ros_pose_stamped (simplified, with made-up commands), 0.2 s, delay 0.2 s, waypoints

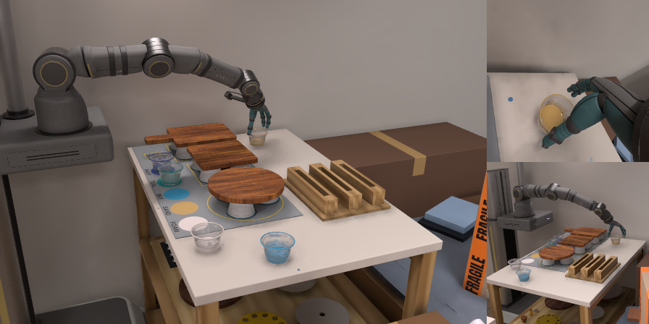R 682 127 56, -5 9 -100, 83 56 0, 81, tips 13 -10 103, 20 89 104, 5 90 105. Base. Camera 58 -1397 616, 32 86 -38, 94 -35 0
pose: {position: {x: 0.6815, y: 0.1274, z: 0.0560}, orientation: {x: -0.470, y: -0.881, z: -0.025, w: 0.043}}
gripper: {position: 0.0806}
thumb: {thumb_x: 0.0131, thumb_y: -0.0101, thumb_z: 0.1034}
index: {index_x: 0.0204, index_y: 0.0893, index_z: 0.1039}
middle: {middle_x: 0.0053, middle_y: 0.0898, middle_z: 0.1054}
base: {forward: 0.0000, left: 0.0000, turn_left: 0.000}

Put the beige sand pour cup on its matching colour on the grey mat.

pose: {position: {x: 0.6804, y: 0.1281, z: 0.0378}, orientation: {x: -0.470, y: -0.881, z: -0.025, w: 0.043}}
thumb: {thumb_x: 0.0131, thumb_y: -0.0098, thumb_z: 0.1035}
middle: {middle_x: 0.0052, middle_y: 0.0900, middle_z: 0.1054}
base: {forward: 0.0000, left: -0.0002, turn_left: 0.000}
